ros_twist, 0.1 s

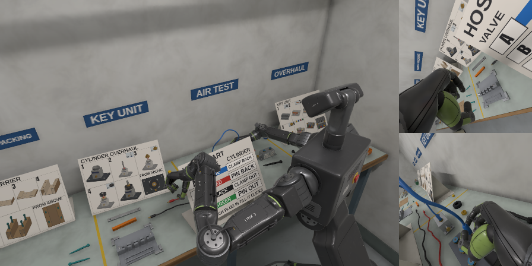R 598 -186 103, -22 84 -50, 96 26 1, 0, tips 19 37 106, 19 59 107, 6 46 63, -10 43 56, -22 42 51. L 426 420 290, 1 51 -86, -100 7 3, 12, tips 18 -28 106, 17 -66 108, 6 -43 74, -10 -40 66, -21 -39 60. Base. Camera -218 855 1055, 63 -58 -52, -70 -72 -5

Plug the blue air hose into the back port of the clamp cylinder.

right_twist: {linear: {x: -0.032, y: -0.010, z: -0.021}, angular: {x: 0.01, y: 0.03, z: 0.06}}
right_gripper: {position: 0.000}
right_thumb: {thumb_x: 0.000, thumb_y: 0.000, thumb_z: 0.000}
right_index: {index_x: 0.000, index_y: 0.000, index_z: 0.000}
right_middle: {middle_x: 0.000, middle_y: 0.000, middle_z: 0.000}
right_ring: {ring_x: 0.000, ring_y: 0.000, ring_z: 0.000}
right_little: {little_x: 0.000, little_y: 0.000, little_z: 0.000}
left_twist: {linear: {x: -0.069, y: 0.006, z: 0.021}, angular: {x: 0.33, y: 0.00, z: 0.05}}
left_gripper: {position: 0.012}
left_thumb: {thumb_x: 0.000, thumb_y: 0.000, thumb_z: 0.000}
left_index: {index_x: 0.000, index_y: 0.000, index_z: 0.000}
left_middle: {middle_x: 0.000, middle_y: 0.000, middle_z: 0.000}
left_ring: {ring_x: 0.000, ring_y: 0.000, ring_z: 0.000}
left_little: {little_x: 0.000, little_y: 0.000, little_z: 0.000}
cmd_vel: {linear: {x: 0.000, y: 0.000}, angular: {z: 0.00}}
